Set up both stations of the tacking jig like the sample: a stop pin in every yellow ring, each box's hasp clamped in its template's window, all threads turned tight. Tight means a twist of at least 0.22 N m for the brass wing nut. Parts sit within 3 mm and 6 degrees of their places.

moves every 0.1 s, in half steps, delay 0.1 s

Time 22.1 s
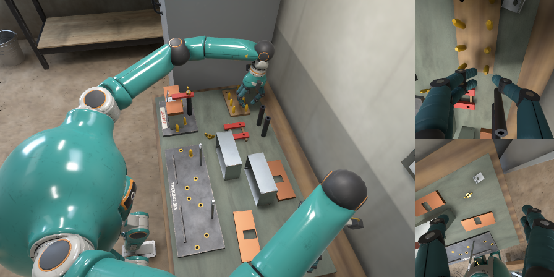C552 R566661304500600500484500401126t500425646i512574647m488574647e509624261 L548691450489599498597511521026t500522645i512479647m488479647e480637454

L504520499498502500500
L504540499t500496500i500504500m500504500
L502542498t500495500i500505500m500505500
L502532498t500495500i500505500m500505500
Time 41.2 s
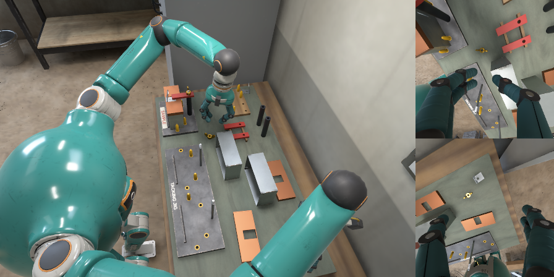C552 R566661304500600500484500401126t500425646i512574647m488574647e510624261 L516670409490599502597511478026t500522645i512479647m488479646e467620459

L539532602502458500500
L540534600500458500500
L540538598500458498500e485514514
L538542598500460498500
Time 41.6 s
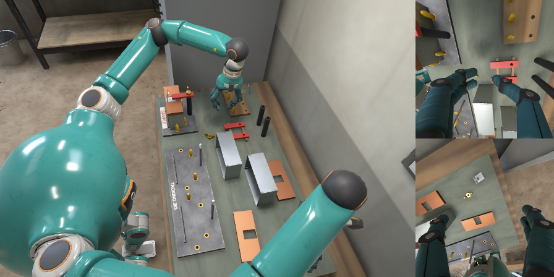C552 R566661304500600500484500401126t500425646i512574647m488574647e510624261 L525678434489599498598511514026t500522645i512479647m488479646e462626465

L537544594500462500500
L534546587500466500500
L526544563500474498500
L516536539500482498500
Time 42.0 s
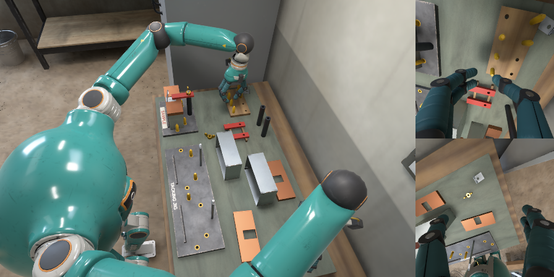C552 R566661304500600500484500401126t500425646i512574647m488574647e510624261 L532687454490599495591511540026t500522645i512479647m488479646e463630466

L507520519
hold
L500500500502500500500
hold
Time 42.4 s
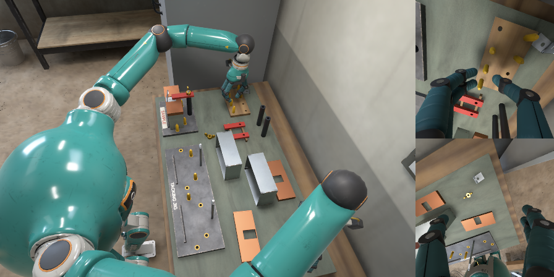C552 R566661304500600500484500401126t500425646i512574647m488574647e510624261 L533691458491599495589511545026t500522645i512479647m488479646e464631466

L500502498
L502520498
L502538498t500496500i500504500m500504500
L502544500t500495500i500505500m500505500
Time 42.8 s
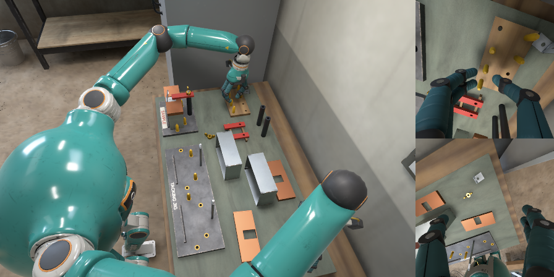C552 R566661304500600500484500401126t500425646i512574647m488574647e510624261 L534693457491599496589510545026t500522645i512479647m488479646e464632466

L502534500t500495500i500505500m500505500
L500520500t500495500i500505500m500505500
Lt500497499i500502499m500502499
Lt500494498i500505499m500505499
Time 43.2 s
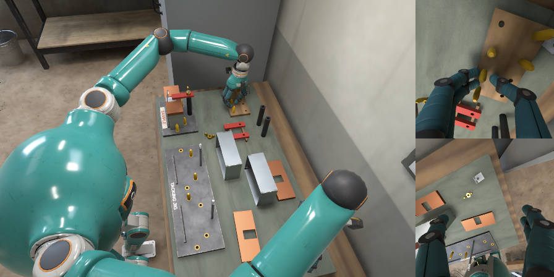C552 R566661304500600500484500401126t500425646i512574647m488574647e510624261 L534700457490599496589511545013t500515645i512485647m488485647e465635466

Lt500499500i500501500m500501500
Lt500496499i500503499m500503499
Lt500493497i500506498m500505498
Lt500490496i500508497m500508497
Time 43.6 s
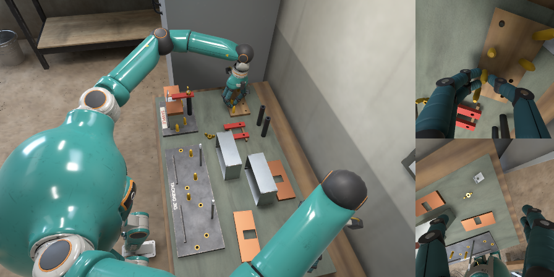C552 R566661304500600500484500401126t500425646i512574647m488574647e510624261 L534700457490599496589511545007t500512644i512487646m488488646e465635466

L500496500t500492497i500508497m500506498
L500478500i500509497
L498458498i500510497m500502500
L490452488
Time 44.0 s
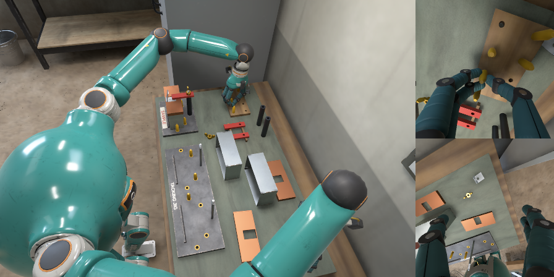C552 R566661304500600500484500401126t500425646i512574647m488574647e510624261 L534698457490599496589511545001t500509643i512487646m488494643e465634466

L476456474500504500500
L458468448500506502500t500493498i500511496m500501500e472476509
L441478427502508502500
L431488417502510502500
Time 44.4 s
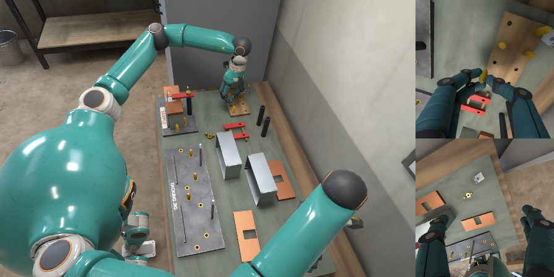C552 R566661304500600500484500401126t500425646i512574647m488574647e510624261 L527689449490599496590511542000t500509644i512488646m488496643e459629468

L428492413500512502500
L428498411499512504500t500492497i500512496m500502500
L428500411499510504500
L428502411500510502500
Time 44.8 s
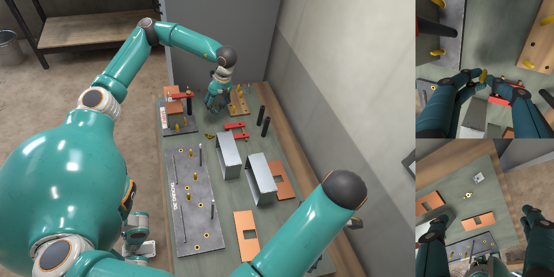C552 R566661304500600500484500401126t500425646i512574647m488574647e510624261 L514687432489599497593511536000t500508644i512487647m488496644e454627470

L428504413500512502500i500514495e503488494
L430508413499512504500e514486488
L430510413499510504500
L433512418499510504500
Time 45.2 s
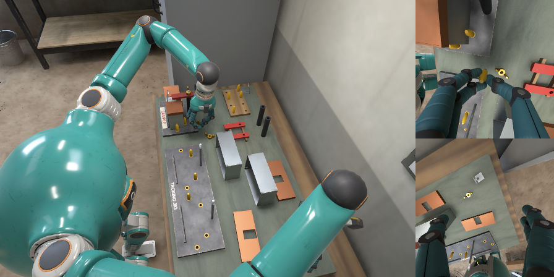C552 R566661304500600500484500401126t500425646i512574647m488574647e510624261 L498688413488599499595512528000t500508645i512488647m488497644e455625469

L440514425500508502500
L457516446500506502500
L473516467500504502500
L488510486
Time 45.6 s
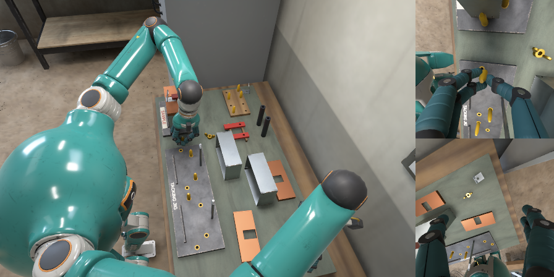C552 R566661304500600500484500401126t500425646i512574647m488574647e510624261 L486691397486599500597514522000t500509645i512488647m488497644e462624464

L497504495
hold
hold
L502502502
L501506504498500498500
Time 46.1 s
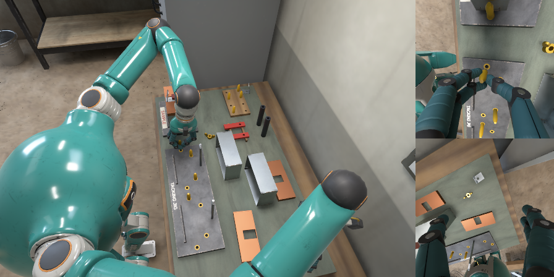C552 R566661304500600500484500401126t500425646i512574647m488574647e510624261 L484693395485599500597514521000t500509645i512488647m488497644e463624464

L499510504
L498512502500500498500
L500512500
L500510498
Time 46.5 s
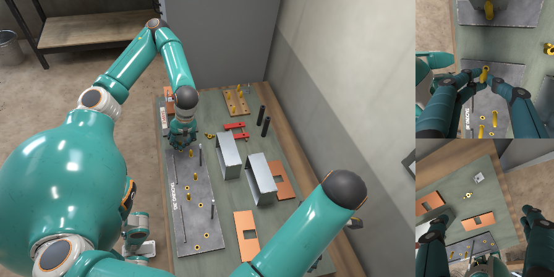C552 R566661304500600500484500401126t500425646i512574647m488574647e510624261 L484695396487599500597513521000t500509645i512488647m488497644e463625464

L500510498
L500512500
L500512500
L500512500i500514494m500502500
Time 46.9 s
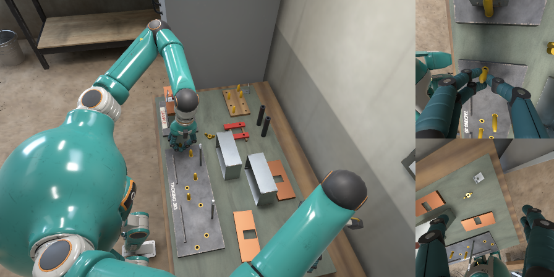C552 R566661304500600500484500401126t500425646i512574647m488574647e510624261 L484697396487599500597513521000t500509645i512488647m488497644e464626464

L500510500
L500510500
L500512500
L500510500
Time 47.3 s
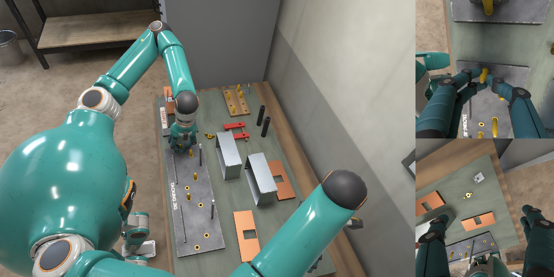C552 R566661304500600500484500401126t500425646i512574647m488574647e510624261 L484700396487599500597513521000t500509645i512488647m488498644e464627464

hold
L500500500
hold
hold
hold
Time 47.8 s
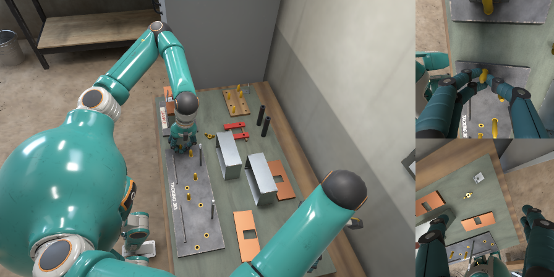C552 R566661304500600500484500401126t500425646i512574647m488574647e510624261 L484700396487599500597513521000t500509645i512488647m488498644e464627464

hold
hold
Lt500496498i500507497m500500499
L500502500t500501500i500501500m500501500
Lt500501500i500499500m500498500
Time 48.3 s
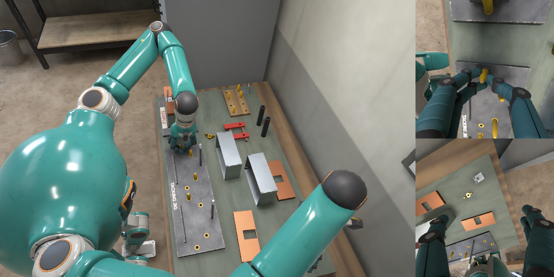C552 R566661304500600500484500401126t500425646i512574647m488574647e510624261 L484700396487599500597513521000t500509645i512487647m488498644e464627464

L500500500t500503500i500498500m500497501
L500496500t500504500i500496500m500495501
L500490500t500507500i500494499m500489501
L500472500i500496499m500489501
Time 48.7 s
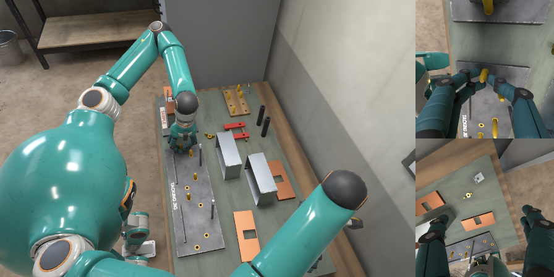C552 R566661304500600500484500401126t500425646i512574647m488574647e510624261 L484699396487599500597513521009t500514645i512483647m488493645e464627464

L504454501500502500500i500499500
L512448510500508500500t500506500i500497500m500491501
L522454524500518500500t500505501m500493501
L545466546500536500500
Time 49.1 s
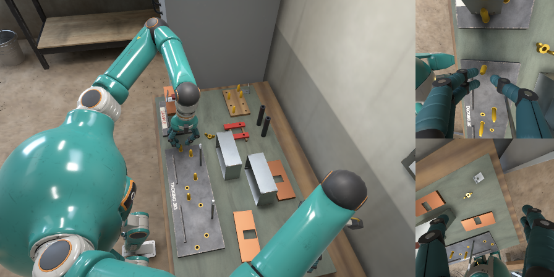C552 R566661304500600500484500401126t500425646i512574647m488574647e510624261 L487689398487599501598513515023t500521645i512480647m488481646e461624465

L567480568498550498500
L578490578498558498500
L581494583500562498500e493504505
L583498583500564498500
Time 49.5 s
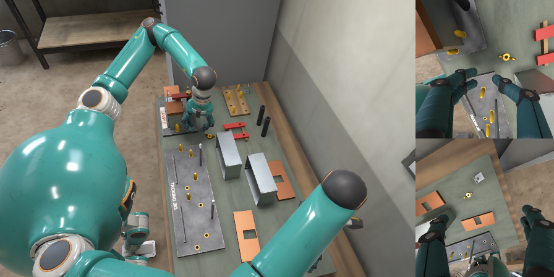C552 R566661304500600500484500401126t500425646i512574647m488574647e510624261 L500686412488599504597512480026t500522646i512479647m488480646e458626467

L583502583498564498500
L583506585498564500500
L583508583500564498500
L582512579500562498500
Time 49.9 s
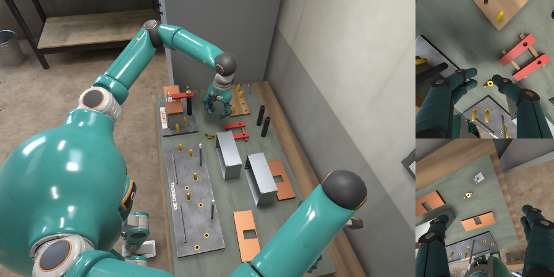C552 R566661304500600500484500401126t500425646i512574647m488574647e510624261 L518687431491599507577511438026t500522646i512479647m488479646e459628467

L575516574498558498500
L559520559498546498500
L540520539500532498500
L521512518502518498500
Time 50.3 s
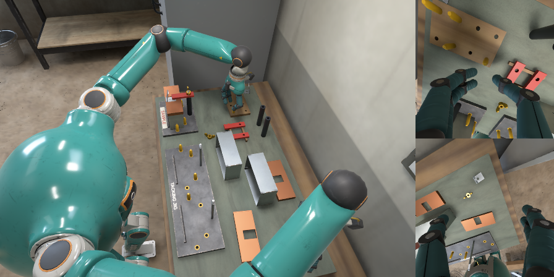C552 R566661304500600500484500401126t500425646i512574647m488574647e510624261 L533691446494599509547510412026t500522646i512479647m488479646e465632465

L507506505
hold
hold
L501520496
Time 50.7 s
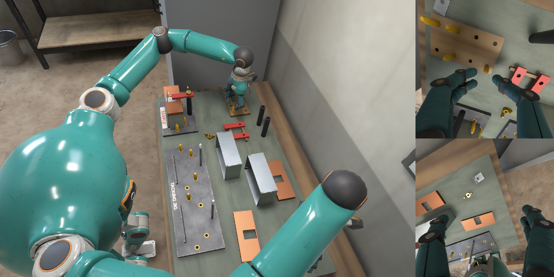C552 R566661304500600500484500401126t500425646i512574647m488574647e510624261 L534691447495599510545511411026t500522646i512479647m488479646e465633465

L501540496498498498500t500495500i500504500m500503500e500506502
L500544498t500494500i500505500m500504500
L500532500t500494500i500505500m500504500
L500520498t500494500i500505500m500504500
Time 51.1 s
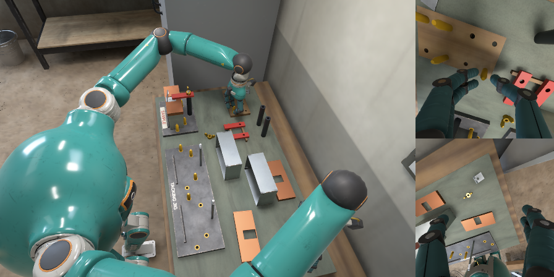C552 R566661304500600500484500401126t500425646i512574647m488574647e510624261 L534699447496600509545510411017t500517646i512483647m488483646e465635466

Lt500494500i500505500m500504500
Lt500494500i500505500m500504500
Lt500494500i500505500m500504500
Lt500499500i500501500m500504501
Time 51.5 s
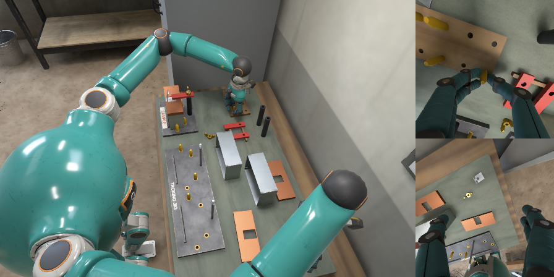C552 R566661304500600500484500401126t500425646i512574647m488574647e510624261 L534700447496600509545510411007t500511646i512487647m488487646e465635466

Li500500499m500504500
Lm500505500
Lm500506499
Lm500505500
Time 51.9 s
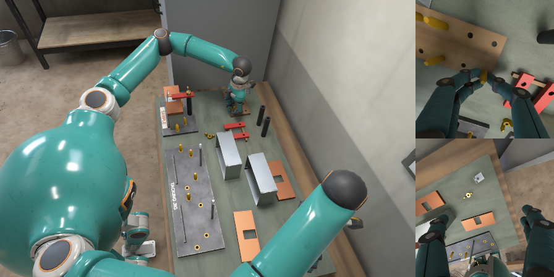C552 R566661304500600500484500401126t500425646i512574647m488574647e510624261 L534700446496600509545510411005t500511646i512486647m488492647e465635466

Lt500494498i500504499m500502499
Lt500490496i500507498m500503498
L500496500t500487494i500510496m500505496
L500476500t500490495i500511496
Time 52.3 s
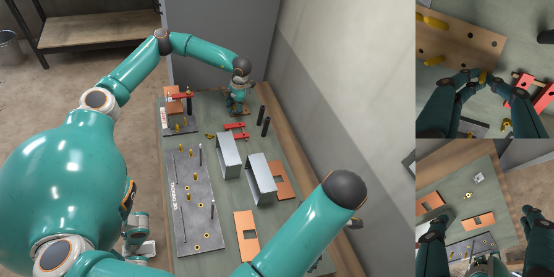C552 R566661304500600500484500401126t500425646i512574647m488574647e510624261 L534700447496600509545510411000t500508645i512486647m488496645e465635466

L498454498500502500500i500513495m500504498
L494440479500508500500t500491496
L489436456502516500500
L484436428502526500500
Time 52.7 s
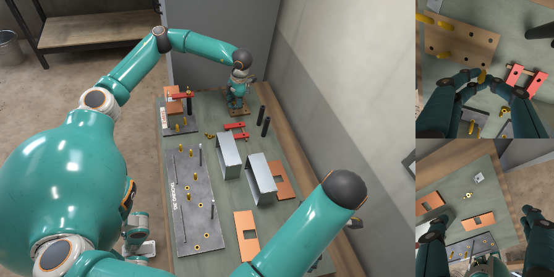C552 R566661304500600500484500401126t500425646i512574647m488574647e510624261 L533688442497599509540510409000t500507645i512486647m488498644e465631465

L480442405502534500500
L477450395502538500500e520470475
L475456394500538500500e525470470
L476460392500538500500
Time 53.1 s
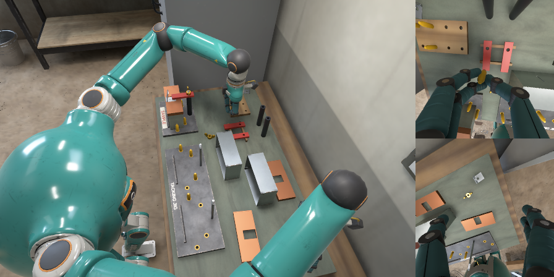C552 R566661304500600500484500401126t500425646i512574647m488574647e510624261 L528677420500599511514511402000t500507645i512486647m488498644e469625460

L476464390500538500500
L476468388500540500500
L475470388500540500500
L475472386500540500500
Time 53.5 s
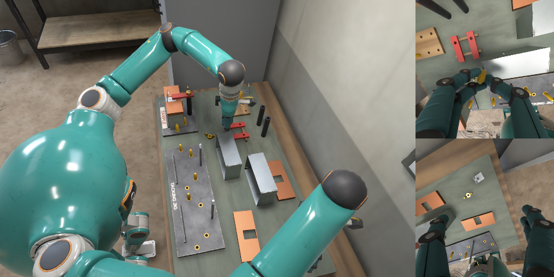C552 R566661304500600499484499401126t500425646i512574647m488574647e510624261 L523669396503599511485512402000t500507645i512486647m488498644e478621450

L476474388500540500500e542478434
L476476388500540500500e538476429
L475478386500540500500e538478421
L475482386500540500500e536486419
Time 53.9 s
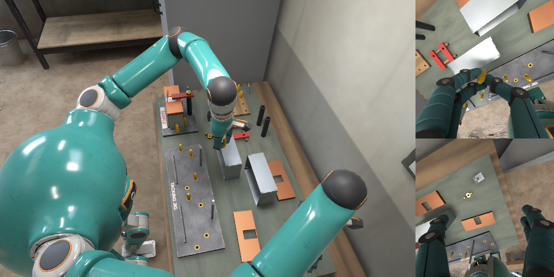C552 R566661304500600500484499401126t500425646i512574647m488574647e510624261 L519665374506599511459512409000t500507645i512486647m488498644e485618439

L477482386498542500500e531486416
L477484386498542500500e525486411
L475486386498540500500e520486408
L475490384498540498500
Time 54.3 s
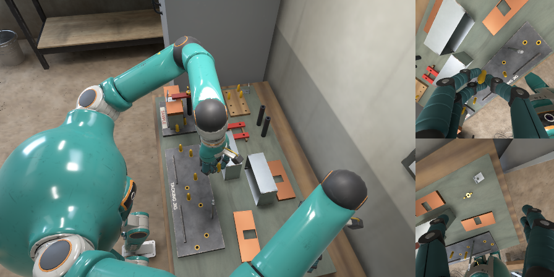C552 R566661304500600499484499401126t500425646i512574647m488574647e510624261 L514661349509599508434512426000t500507645i512486647m488498644e492614420

L477496386498540498500
L478508401500536500500
L482522418500530500500
L489552443498520500500
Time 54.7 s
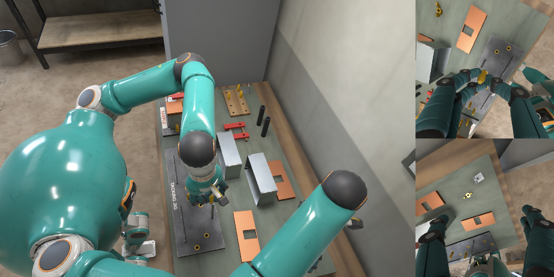C552 R566661304500600500484499401126t500425646i512574647m488574647e510624261 L509662326512599505416513448000t500507645i512486647m488498644e495613399

L495580469498510500500t500492496i500514494
L498592487498504500500
L499586496
L498560498
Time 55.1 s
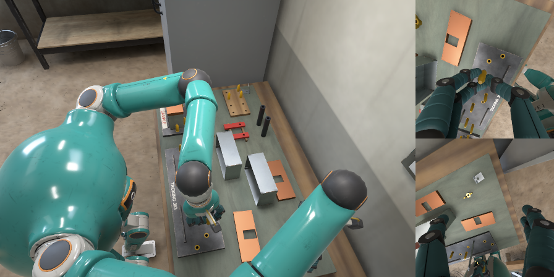C552 R566661304500600500484500401126t500425646i512574647m488574647e510624261 L508678319512599504412513454000t500507645i512486647m488498644e498621392

L500532500
L500518500
L500514500
L500512500
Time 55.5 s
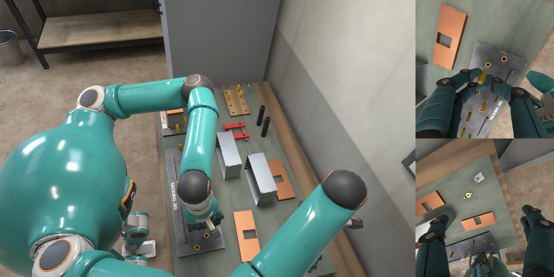C552 R566661304500600500484500401126t500425646i512574647m488574647e509624261 L508686319512599504412513454000t500507645i512486646m488498644e499626392

L500512500
L500514500
L500514500
L500512500
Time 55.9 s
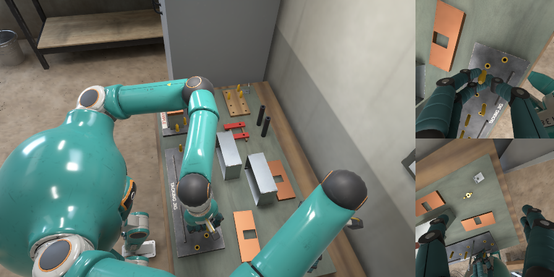C552 R566661304500600500484500401126t500425646i512574647m488574647e510624261 L508689319512599504412513454000t500507645i512486646m488498644e500628392

L500512500
L500514500
L500512500
L500508500
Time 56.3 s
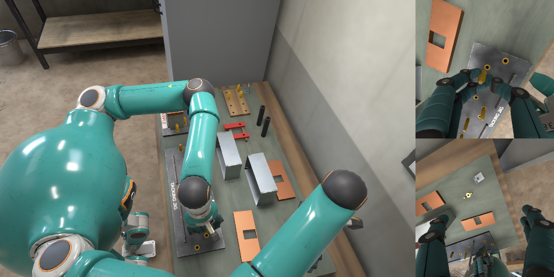C552 R566661304500600500484500401126t500425646i512574647m488574647e510624261 L508692319513599504412513454000t500507645i512486646m488498644e500630392

hold
hold
hold
L498502500502502500500
L496504497504502501500
